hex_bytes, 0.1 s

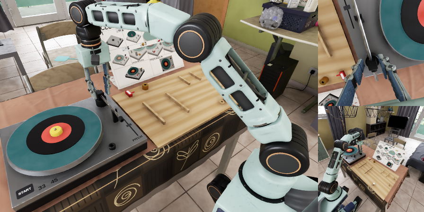R -214 442 634, 0 100 0, -81 0 -59, 42. Base. Camera 583, 1 63 78, 100 -2 0

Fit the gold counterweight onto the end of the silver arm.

7E67B47478547F874BB21800800800
